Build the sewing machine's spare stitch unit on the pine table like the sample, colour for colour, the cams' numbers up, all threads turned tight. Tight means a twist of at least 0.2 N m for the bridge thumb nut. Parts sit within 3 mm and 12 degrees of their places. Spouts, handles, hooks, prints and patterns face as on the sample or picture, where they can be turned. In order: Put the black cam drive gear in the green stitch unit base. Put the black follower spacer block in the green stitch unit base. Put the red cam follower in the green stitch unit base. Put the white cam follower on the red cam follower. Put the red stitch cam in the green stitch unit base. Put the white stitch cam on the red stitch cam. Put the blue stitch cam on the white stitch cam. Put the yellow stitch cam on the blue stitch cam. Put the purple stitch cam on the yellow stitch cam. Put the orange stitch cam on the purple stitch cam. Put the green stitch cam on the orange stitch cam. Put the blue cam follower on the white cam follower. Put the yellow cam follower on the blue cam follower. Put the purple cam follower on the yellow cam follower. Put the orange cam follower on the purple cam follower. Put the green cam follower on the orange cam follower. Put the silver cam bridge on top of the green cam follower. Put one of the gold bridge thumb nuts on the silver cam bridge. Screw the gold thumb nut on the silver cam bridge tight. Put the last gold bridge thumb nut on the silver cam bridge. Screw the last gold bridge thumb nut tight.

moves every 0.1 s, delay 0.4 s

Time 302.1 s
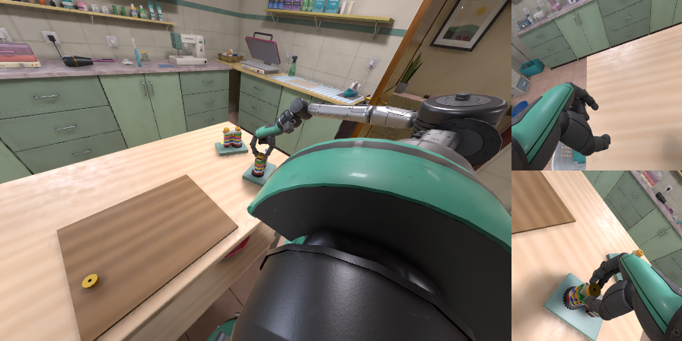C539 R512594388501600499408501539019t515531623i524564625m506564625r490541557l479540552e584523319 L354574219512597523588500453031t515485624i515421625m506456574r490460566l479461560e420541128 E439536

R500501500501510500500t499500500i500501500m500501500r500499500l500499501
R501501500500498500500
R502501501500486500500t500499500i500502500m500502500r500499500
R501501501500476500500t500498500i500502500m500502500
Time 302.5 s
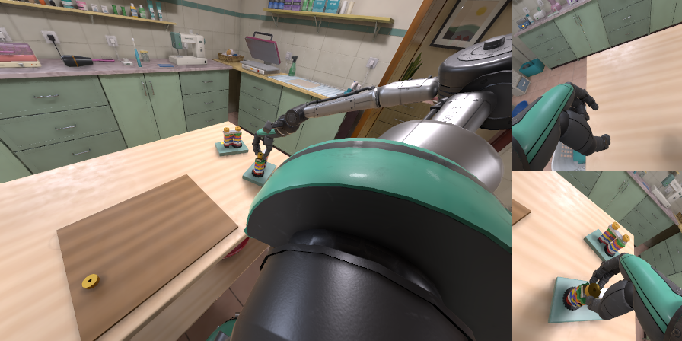C539 R512594388500600499436501577019t516530624i524564625m506563625r490543556l478541551e579505316 L355574219512597523588500453031t515485624i515421625m506456574r490460566l479461560e420541128 E439536

R500500500500470500500t500498500i500502500m500503500
R499500500500464500500
R499500500500457500500
R499499500500452500500
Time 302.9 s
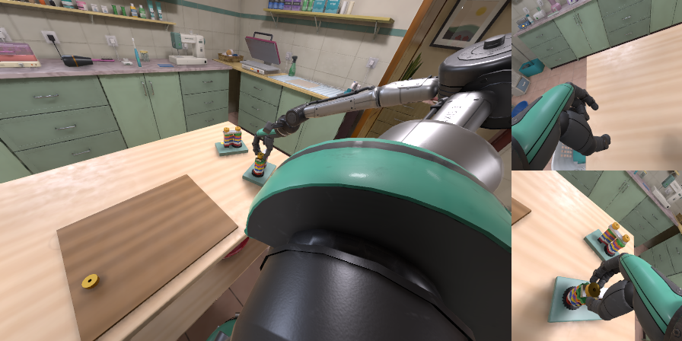C539 R513594388500600499430501571023t515528624i524567625m506566625r490541556l478540552e579505316 L355574219512597523588500453031t515485624i515421625m506456574r490460566l479461560e420541128 E439536

R500499501500447500500t500498500m500501500r500499504l501499502
R500500501500444500500l501499505
R500500501500443500500t500498500i500501500m500501500r500499507
R500500501500443499500
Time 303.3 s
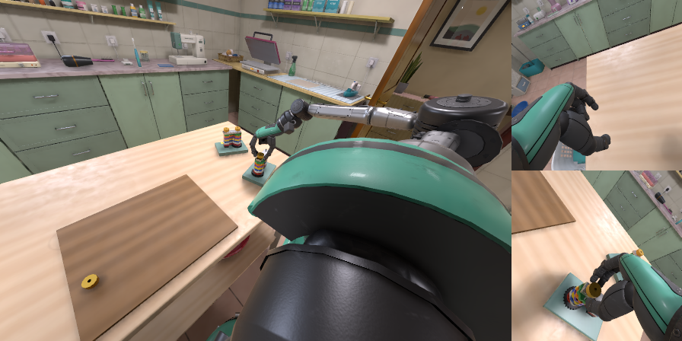C539 R512594388500600499403500523027t515527624i524569625m506568625r490541557l478540552e584524318 L354574219512597523588500453031t515485624i515421625m506456574r490460566l479461560e420541128 E439536

R500500501500444499500r500500504l500500502
R500500500500456499500t500504500i500495500m500495500r500500503l500500503
R501500500500476499500i500495500
Ri500495500m500495500
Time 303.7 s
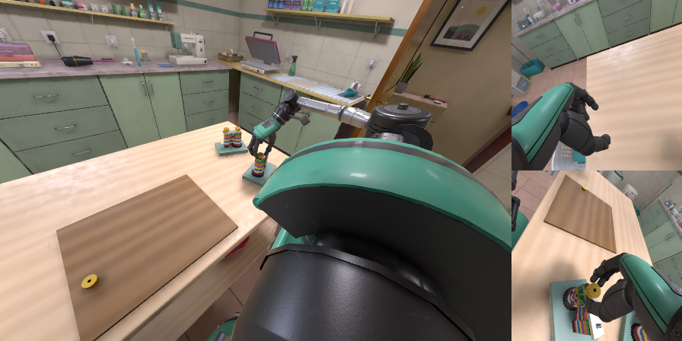C539 R512593388499600500417499445029t515525624i524569625m506569625r490540562l479539556e573533332 L354574218512597523588500453031t515485624i515421625m506456574r490460566l479461560e420541128 E439536

R502501500500500499500t499500500i500499500m500500499
R501501500500514499500t500505499i499497499m500498499r500500498l501500499
R501501500500535499500t501511497i499495498m500495498r500500497l501500497
R501501500501550500500t502513496i499493498m500494498
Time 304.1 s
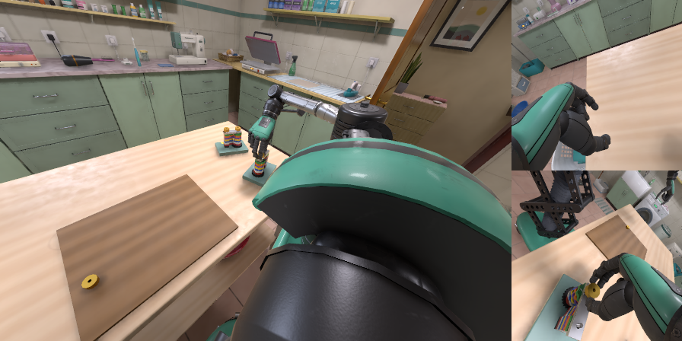C539 R512593388499600499456499410023t515528624i524566626m506565625r490540566l478539559e559537340 L355574218512597523588500453031t515485624i515421625m506456574r490460566l479461560e420541128 E439536

R502500500501556500500t502513496i499492498m500493498r500500497l501500497
R501500499500557500500t502515496i498491498m500492497r500500497e541486464
R501501499500557500500r500500497l500500498
R500500499501555501500r500500497l500500498
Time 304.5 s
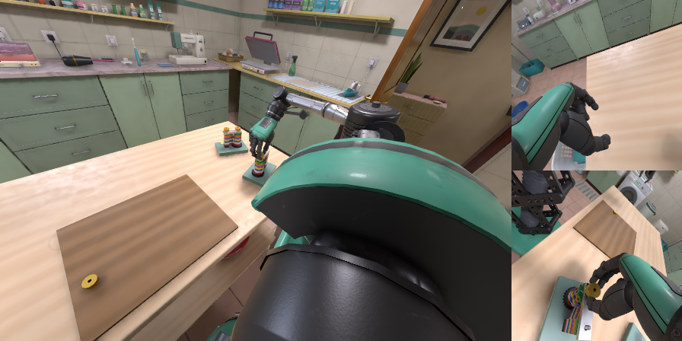C539 R512594388500600499429500430020t515530624i524565625m506565625r490540564l479539558e564535338 L355574218512597523588500453031t515485624i515421625m506456574r490460566l479461560e420541128 E439536

R501500500501552500500t502515495l500500498
R501501500500546500500r500501497l500501498
R501500500501540500500
R501500500501534500500t502513496m500493498l500501498
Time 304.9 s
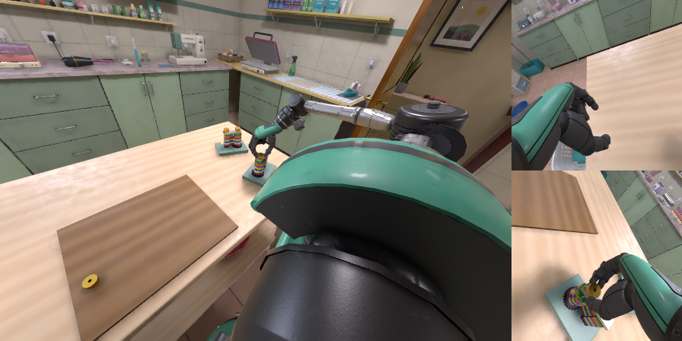C539 R512594388501600499400501505019t515530624i524565625m506564624r490540561l479539555e580529325 L354574219512597523588500453031t515485624i515421625m506456574r490460566l479461560e420541128 E439536

R501500500501528500500t501513496i499492497r499501499
R500500500501520501500t500507498i499496499m500497499
R500500500500510501500t499500500i499500500m500500499r500500501l500500501
R501500500500497500500t500499500i500501500m500501500
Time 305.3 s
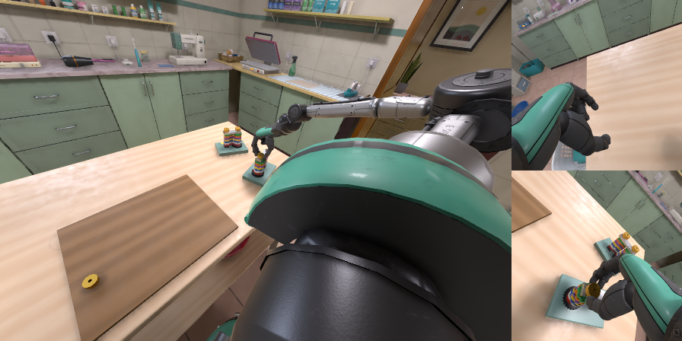C539 R512594388501600499423501564019t515531623i524565625m506564624r490540558l479540553e583514316 L354574219512597523588500453031t515485624i515421625m506456574r490460566l479461560e420541128 E439536

R501501501500485499500t500499500i500502500m500502500
R501501501500476500500t500498500i500502500m500502500
R500500500499470500500t500498500i500502500m500503500
R499500500500464500500i500502500m500502500
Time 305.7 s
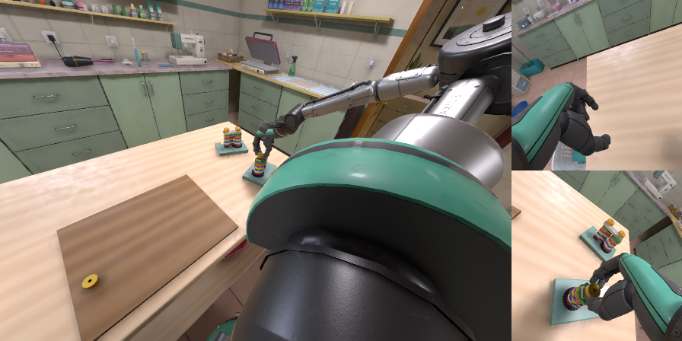C539 R512594388500600499440500580022t515529624i523566625m506565625r490541558l478541552e576501316 L355574219512597523588500453031t515485624i515421625m506456574r490460566l479461560e420541128 E439536

R499500500500458500500i500501500
R499499500500452500500t500498500m500501500r500500502l501499502
R499499501500447500500l501498503
R500500501500444500500r500501504l501498503
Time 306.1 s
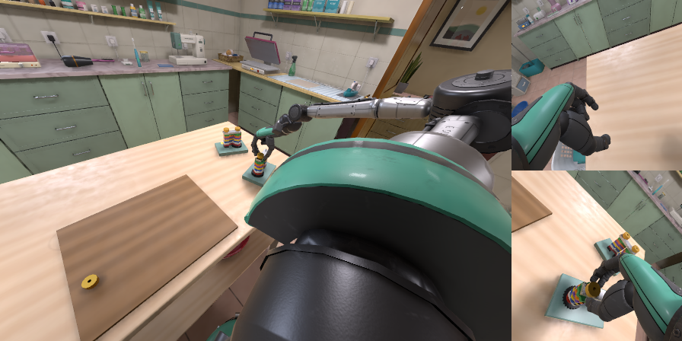C539 R512594388500600499415501553026t515527624i524569625m506567625r490541558l478541553e583515316 L354574219512597523588500453031t515485624i515421625m506456574r490460566l479461560e420541128 E439536

R500500501500443500500t500499501m500501501r500500504l500500504
R500500501500443500500
R500500500500444499500l500500503
R501500500500456499500t500505500i500495500m500495500r500500503l500500502
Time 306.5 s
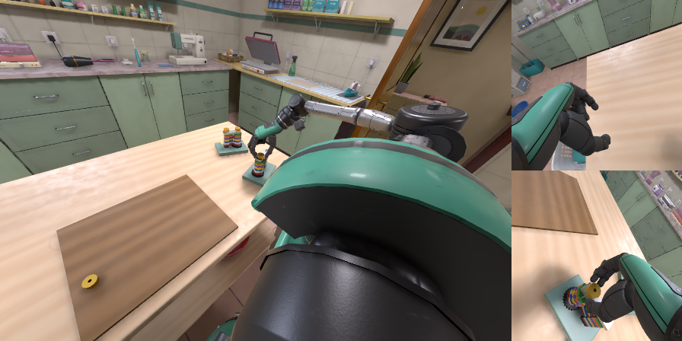C539 R512594388500600500401500483029t515525624i524570625m507569625r490541560l479539555e580530324 L354574219512597523588500453031t515485624i515421625m506456574r490460566l479461560e420541128 E439536

R501500500500476499500m500494500
Rt500502500i500497500m500498500
Rt500505499i500498499m500498499r499500500
R501501500500500499500t501512496i499495498m499495497r500500497l500500498
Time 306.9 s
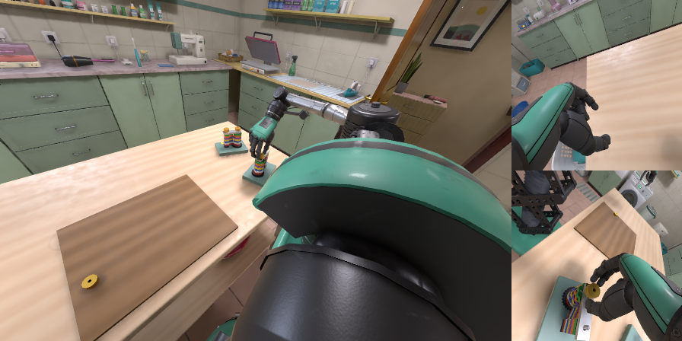C539 R512593388499600499445499417030t515525625i524569625m507569626r490541564l479539559e563536338 L354574219512597523588500453031t515485624i515421625m506456574r490460566l479461560e420541128 E439536

Rt502518494i499491497m499492496r500500497l501500497
Rt502518494r500500497
R501500500501513500500i499491498m500492497r500500497l501501497
R501500500501535499500r500500497
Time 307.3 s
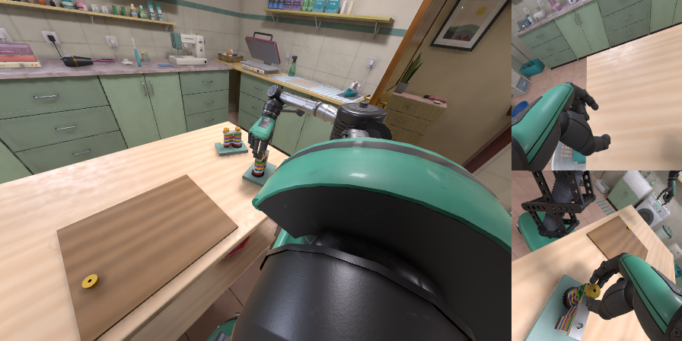C539 R512593388499600499456499410022t515529624i524566625m507566625r490541566l479539560e559537341 L354574219512597523588500453031t515485624i515421625m506456574r490460566l479461560e420541128 E439536

R501500500500550500500r500500497l500500498
R501500499500556500500r500500497l500500498
R501500500500557500500e540486466
R500501500500557501500i498491497r500501497l500501498
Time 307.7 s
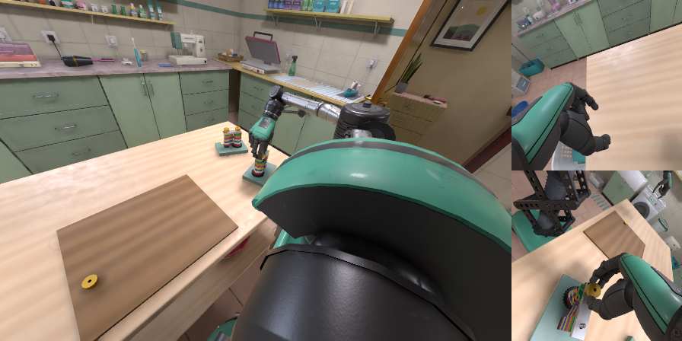C539 R512594388500600500444500417019t515531623i524565625m506565624r490541562l479540556e560537340 L355574219512597523588500453031t515485624i515421625m506456574r490460566l479461560e420541128 E439536

R500501499501555501500
R501501499501551500500
R501501500501545500500r499501499l500501499
R501500501501539500500
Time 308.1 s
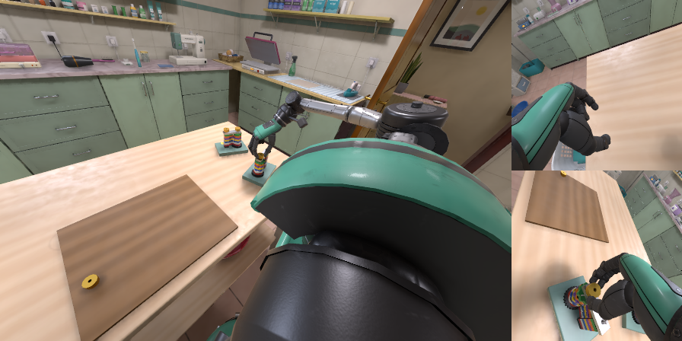C539 R512594388501600499401501483019t515531624i524565625m506564624r490540559l479540553e576531329 L354574219512597523588500453031t515485624i515421625m506456574r490460566l479461560e420541128 E439536

R501500501500534500500
R501500501500529500500r500501499
R500500501500520500500t501509498i499495499m500496499
R500500501500510500500t499500500i500499500m500499500r500499500
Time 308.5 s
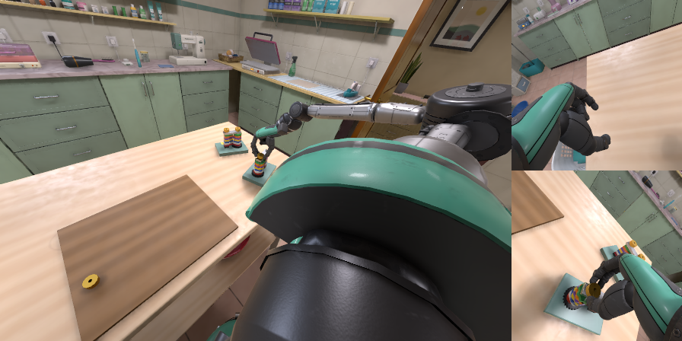C539 R512594388501600500415501552019t515531624i524565625m506564624r490542557l478541552e584519317 L354574219512597523588500453031t515485624i515421625m506456574r490460566l479461560e420541128 E439536

R501500501500498500500t500499500i500501500m500501500r500499500
R501501501500485500500t500499500i500502500m500502500
R501501501500476500500t500499500i500503500m500503500
R500501500500469500500t500499500m500502500
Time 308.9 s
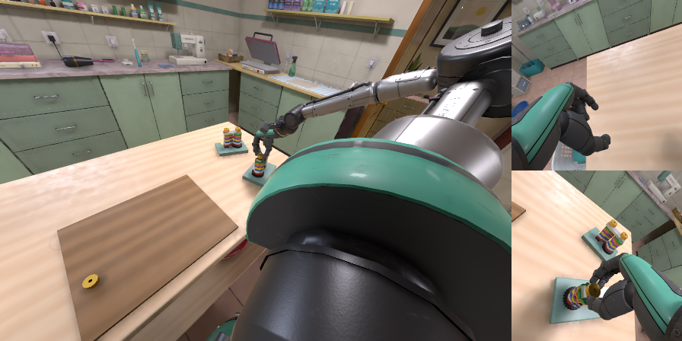C539 R512594388501600499439501579020t515530624i524565625m506564625r490543556l478542551e576502316 L354574219512597523588500453031t515485624i515421625m506456574r490460566l479461560e420541128 E439536

R500500500500463500500
R499499500500457500500t500498500m500501500r500499502l500499501
R499499500500451500500t500497500r500499504l500500503
R499500501500447500500m500501500l500499504
